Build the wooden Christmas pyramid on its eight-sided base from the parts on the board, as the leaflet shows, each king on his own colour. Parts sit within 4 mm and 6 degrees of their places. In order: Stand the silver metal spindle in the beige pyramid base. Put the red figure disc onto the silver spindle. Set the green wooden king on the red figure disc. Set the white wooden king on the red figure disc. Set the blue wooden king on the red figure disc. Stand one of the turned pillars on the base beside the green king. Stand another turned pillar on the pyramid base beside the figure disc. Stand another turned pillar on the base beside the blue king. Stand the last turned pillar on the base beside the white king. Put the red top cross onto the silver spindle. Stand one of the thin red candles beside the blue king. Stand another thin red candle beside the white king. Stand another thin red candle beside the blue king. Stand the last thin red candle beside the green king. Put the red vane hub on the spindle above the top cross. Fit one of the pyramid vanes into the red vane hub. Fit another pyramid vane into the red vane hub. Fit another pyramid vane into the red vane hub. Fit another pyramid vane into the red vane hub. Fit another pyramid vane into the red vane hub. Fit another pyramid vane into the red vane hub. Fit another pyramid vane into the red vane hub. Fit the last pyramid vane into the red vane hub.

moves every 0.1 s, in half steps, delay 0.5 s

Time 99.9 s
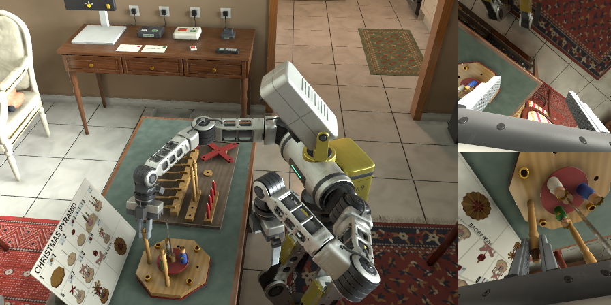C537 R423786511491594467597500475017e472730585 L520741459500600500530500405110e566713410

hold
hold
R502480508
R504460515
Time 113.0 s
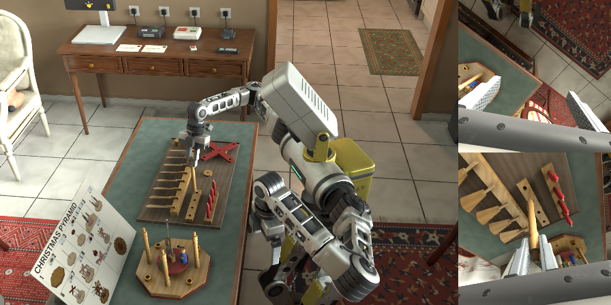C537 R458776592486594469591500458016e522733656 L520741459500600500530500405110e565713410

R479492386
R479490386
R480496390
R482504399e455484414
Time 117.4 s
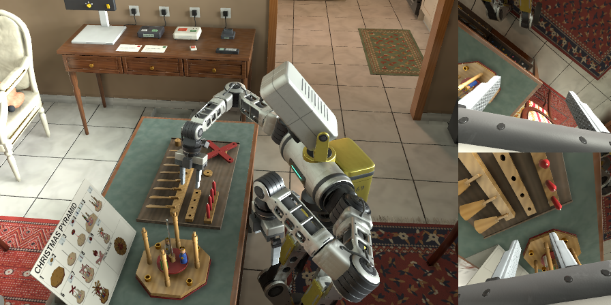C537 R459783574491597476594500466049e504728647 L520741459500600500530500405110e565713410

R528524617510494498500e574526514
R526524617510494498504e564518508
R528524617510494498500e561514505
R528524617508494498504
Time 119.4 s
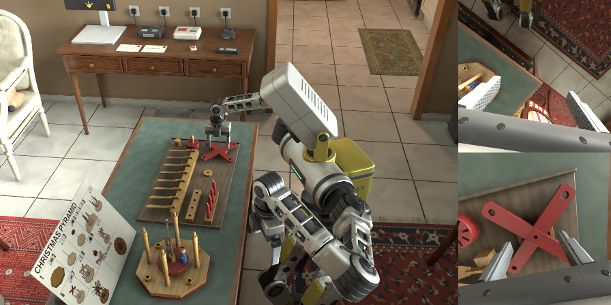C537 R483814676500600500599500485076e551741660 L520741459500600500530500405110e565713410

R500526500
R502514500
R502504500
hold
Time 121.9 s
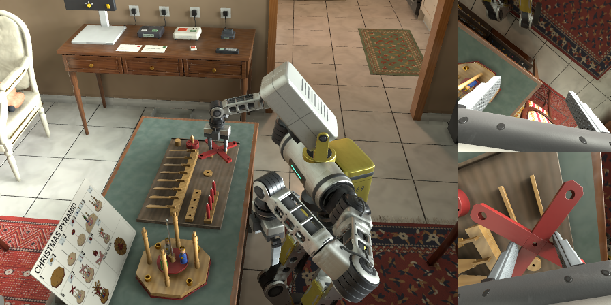C537 R482806657500600501597501477058e554740660 L520741459500600500530500405110e565714410

R493460384500514500500e422482495
R491460385498514499500e410480486
R488460383498514499500
R485460384498514500500
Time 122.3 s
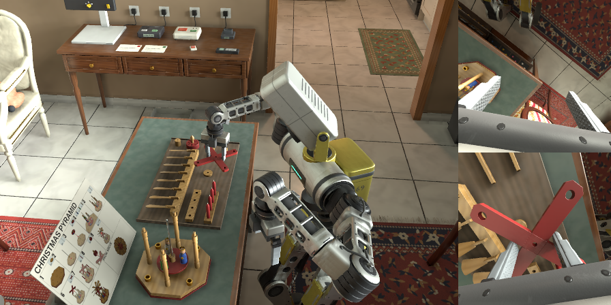C537 R481798631500600500594501466058e548740660 L520741459500600500530500405110e565713410

R481460385498514500500
R473460389498514499500
R467460389500514500500
R461460390500514500500e404452415
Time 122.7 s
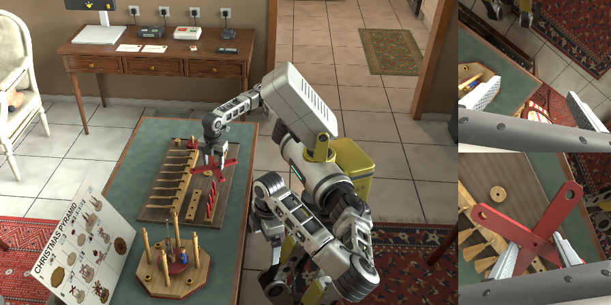C537 R479789606500600501590500456058e531736659 L520741459500600500530500405110e565713410

R458460393498514500500
R454458394498514500500
R452460395498514500500
R450460395498514500500
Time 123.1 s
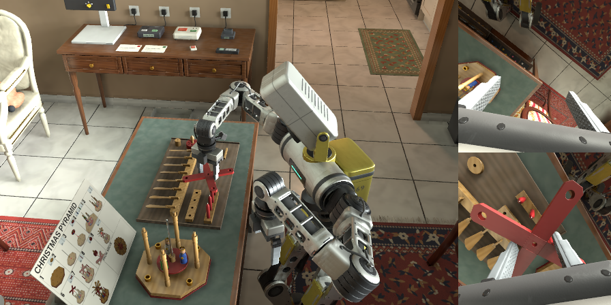C537 R475781584500600500586500448058e507728649 L520741459500600500530500405110e565713410

R451460397499514502500
R449460398500514502500e470470392
R448460396500514500500e479472386
R448460396499514502500
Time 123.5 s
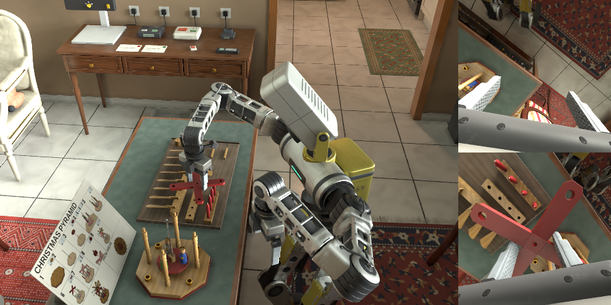C537 R464771557500600501579500438058e487719629 L520741459500600500530500405110e565713410

R449462399499514502500
R453466407499512502500
R455472414500512502500
R465492437500508502500
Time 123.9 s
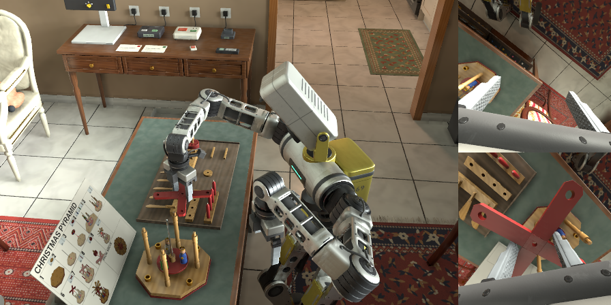C537 R453762534501600501571500430058e478712605 L520741459500600500530500405110e565713410

R478520464499504502500
R486528487
R493514498500502500500
hold
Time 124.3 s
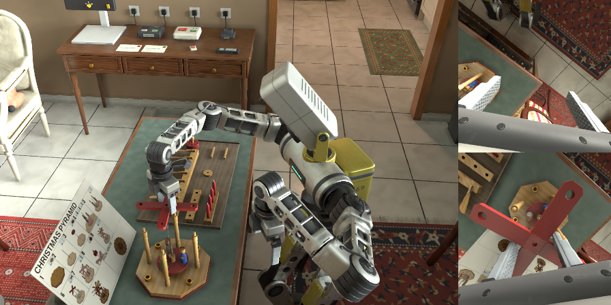C537 R443754512501600500564500423058e477710578 L520741459500600500530500405110e565713410

hold
hold
hold
R511506510
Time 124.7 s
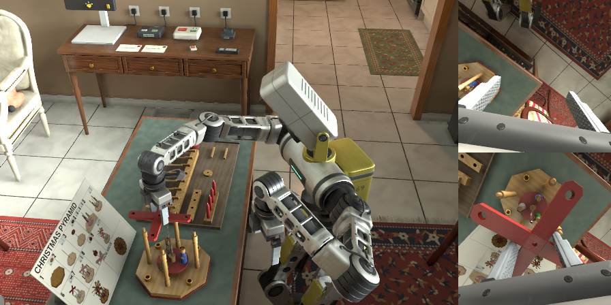C537 R439757505500600500561500421058e479712565 L520741459500600500530500405110e565713410

R523512519e491494546
R524518521498500500500e492492548
R519522516e492502535
R510520508
R503516503
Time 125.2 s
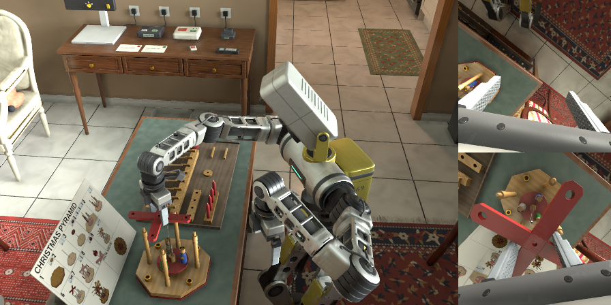C537 R439757505500600500561500421058e479712564 L520741459500600500530500405110e565713410

R500512500
R500510500
R500506500
hold
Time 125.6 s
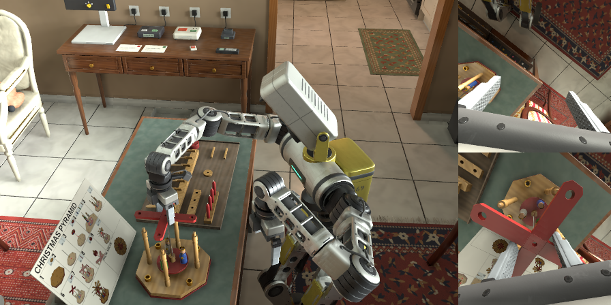C537 R444761509500600499561500421058e477712573 L520741459500600500530500405110e565713410

hold
R500516500
R502532500
R502540500
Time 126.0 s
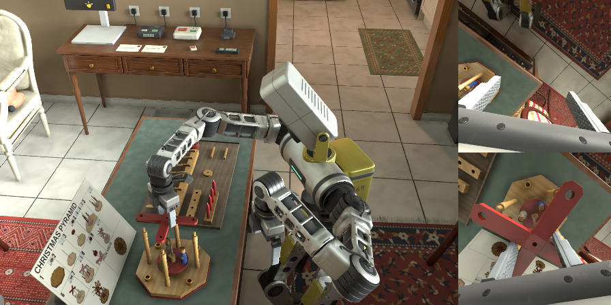C537 R444764509500600500561500421058e476713574 L520741459500600500530500405110e565713410

R500540500
R500532500
R500522500
R500514500
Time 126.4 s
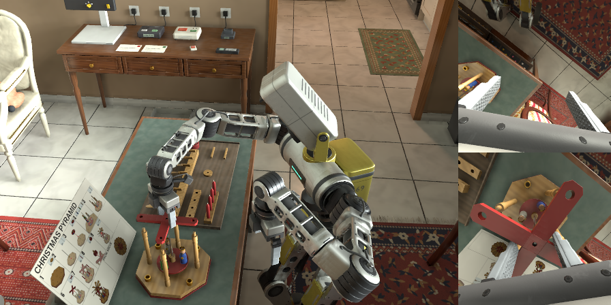C537 R444765509500600499561500421058e476714574 L520741459500600500530500405110e565713410

R500512500
hold
R502502500
hold
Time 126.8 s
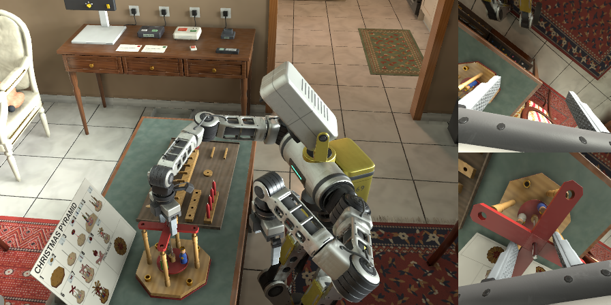C537 R444774509500600500561500421058e475718575 L520741459500600500530500405110e565713410

hold
hold
R500510500
R500518500
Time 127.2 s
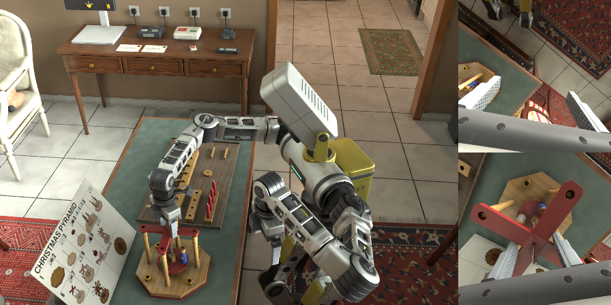C537 R444777509500600500561500421058e474720575 L520741459500600500530500405110e565713410

R500514500
hold
hold
R498500500
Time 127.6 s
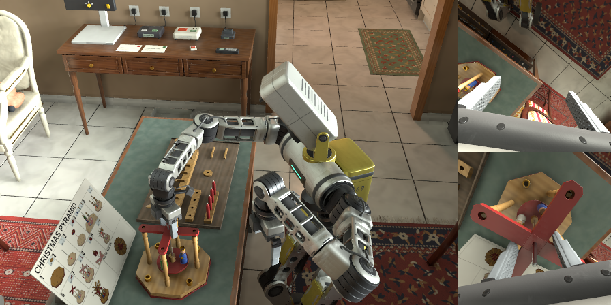C537 R445777509500600500561500421058e474720575 L520741459500600500530500405110e565713410

hold
hold
R500502500500500500514
hold
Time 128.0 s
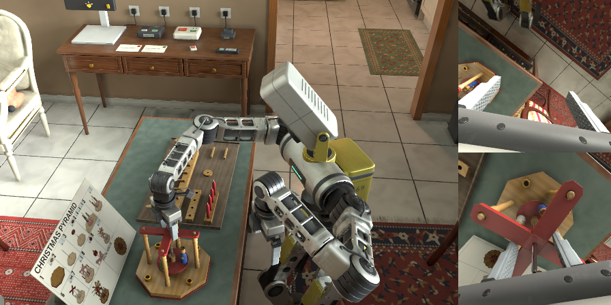C537 R445779509500600500561500421058e474721575 L520741459500600500530500405110e565713410

hold
hold
hold
hold
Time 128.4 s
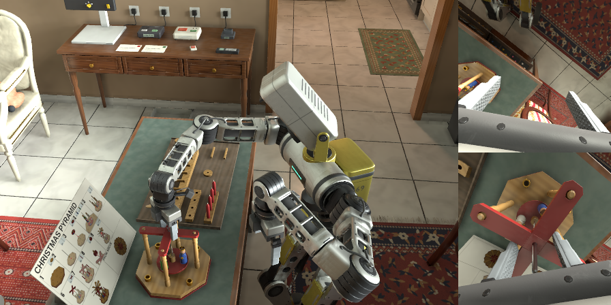C537 R444779509500600500561500421061e474721575 L520741459500600500530500405110e565713410

R500476500e504480499
R501454504500498500497
R507448521499494502500
R514460546495490505495
R522488577492482508500
R532516599490476511496
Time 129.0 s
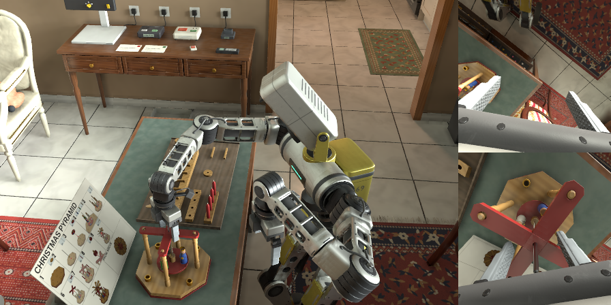C537 R444779509500600500561500421072e474721575 L520741459500600500530500405110e565713410

R536530608488474511500
R538532608488474509494e534518640
R538534608488474509500e549522634
R538532606488474509495
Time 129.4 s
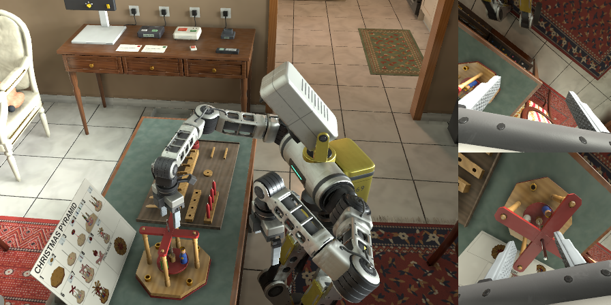C537 R446770516497600497566500425064e475715582 L520741459500600500530500405110e565713410

R538532606487474507500
R538530606487474505495
R538530608487474505500
R538530608485474506495
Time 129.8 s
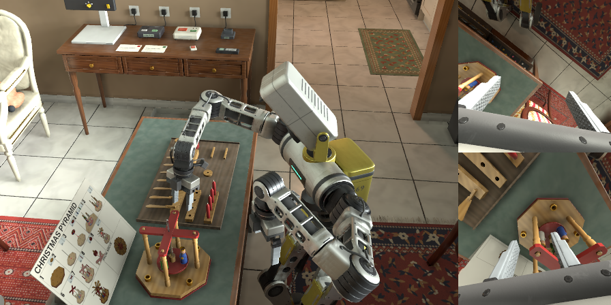C537 R454776540490599487579500439054e479718613 L520741459500600500530500405110e565713410

R540532607485474506500
R540532605485474504495
R540530605486472503500
R539532604486474503496e617524521
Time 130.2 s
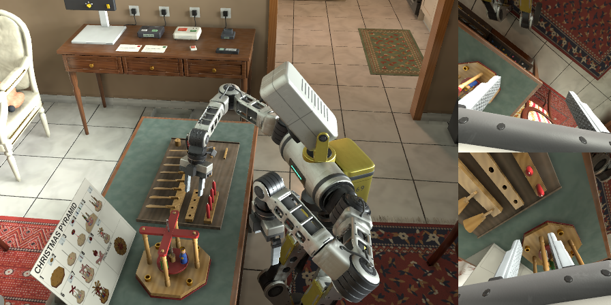C537 R462782560487596476589500454044e496726640 L520741459500600500530500405110e565714410

R537546588486476502500
R531560562488478501500
R517560527494486501500
R505546497
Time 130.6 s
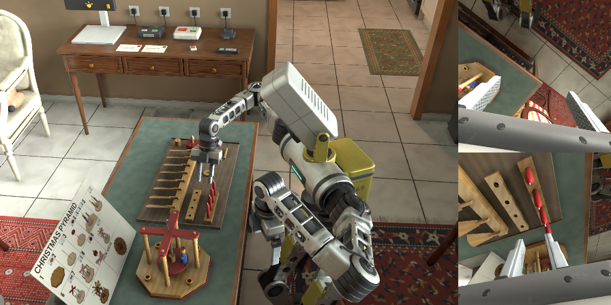C537 R471789584489592462596500472034e525734658 L520741459500600500530500405110e565714410

R499526490500498500500
hold
hold
hold
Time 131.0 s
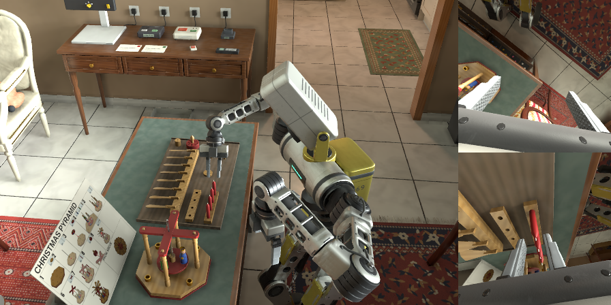C537 R479800603496587450600500491030e545738660 L520741459500600500530500405110e566713410

R499512494
R499524488
R498526486
R499520488
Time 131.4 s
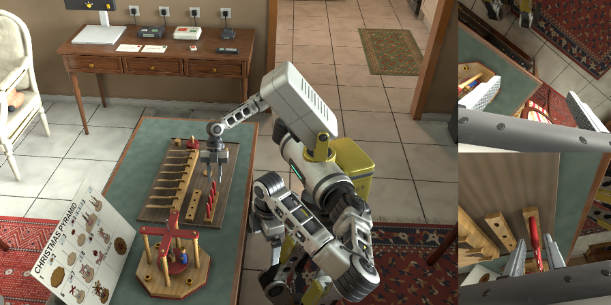C537 R479805602496586450600500493030e543737660 L520741459500600500530500405110e566713410

R500512494
R500504498
hold
R500500500500500500470
